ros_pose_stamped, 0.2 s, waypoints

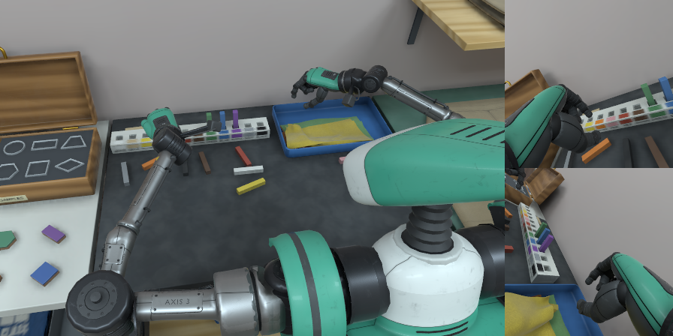R 724 29 904, 31 36 -88, 56 68 48, 17, tips 15 24 124, 15 69 126, 6 43 74, -10 40 66, -21 39 59. L 621 403 918, 48 -1 -88, -84 -27 -46, 14, tips 15 -26 125, 15 -67 126, 6 -44 74, -10 -41 66, -22 -39 59. Base. Camera -183 343 1593, 69 -13 -72, -18 -98 1
right_pose: {position: {x: 0.7240, y: 0.0290, z: 0.9040}, orientation: {x: 0.327, y: 0.912, z: 0.230, w: 0.087}}
right_gripper: {position: 0.0168}
right_thumb: {thumb_x: 0.0148, thumb_y: 0.0242, thumb_z: 0.1243}
right_index: {index_x: 0.0153, index_y: 0.0686, index_z: 0.1258}
right_middle: {middle_x: 0.0063, middle_y: 0.0434, middle_z: 0.0745}
right_ring: {ring_x: -0.0099, ring_y: 0.0400, ring_z: 0.0661}
right_little: {little_x: -0.0210, little_y: 0.0391, little_z: 0.0593}
left_pose: {position: {x: 0.6208, y: 0.4033, z: 0.9175}, orientation: {x: -0.772, y: 0.585, z: -0.200, w: 0.147}}
left_gripper: {position: 0.0143}
left_thumb: {thumb_x: 0.0153, thumb_y: -0.0261, thumb_z: 0.1247}
left_index: {index_x: 0.0149, index_y: -0.0672, index_z: 0.1256}
left_middle: {middle_x: 0.0065, middle_y: -0.0436, middle_z: 0.0743}
left_ring: {ring_x: -0.0096, ring_y: -0.0407, ring_z: 0.0656}
left_little: {little_x: -0.0216, little_y: -0.0390, little_z: 0.0592}
base: {forward: 0.0000, left: 0.0000, turn_left: 0.000}

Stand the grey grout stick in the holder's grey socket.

right_pose: {position: {x: 0.7245, y: 0.0292, z: 0.9042}, orientation: {x: 0.327, y: 0.912, z: 0.229, w: 0.087}}
right_thumb: {thumb_x: 0.0153, thumb_y: 0.0248, thumb_z: 0.1236}
right_index: {index_x: 0.0156, index_y: 0.0694, index_z: 0.1257}
right_middle: {middle_x: 0.0066, middle_y: 0.0431, middle_z: 0.0744}
right_ring: {ring_x: -0.0103, ring_y: 0.0398, ring_z: 0.0663}
right_little: {little_x: -0.0214, little_y: 0.0391, little_z: 0.0589}
left_pose: {position: {x: 0.6128, y: 0.4149, z: 0.9125}, orientation: {x: -0.812, y: 0.523, z: -0.220, w: 0.135}}
left_gripper: {position: 0.0142}
left_thumb: {thumb_x: 0.0156, thumb_y: -0.0268, thumb_z: 0.1248}
left_index: {index_x: 0.0146, index_y: -0.0672, index_z: 0.1256}
left_middle: {middle_x: 0.0064, middle_y: -0.0437, middle_z: 0.0743}
left_ring: {ring_x: -0.0096, ring_y: -0.0407, ring_z: 0.0654}
left_little: {little_x: -0.0214, little_y: -0.0391, little_z: 0.0592}
base: {forward: 0.0002, left: 0.0000, turn_left: 0.000}
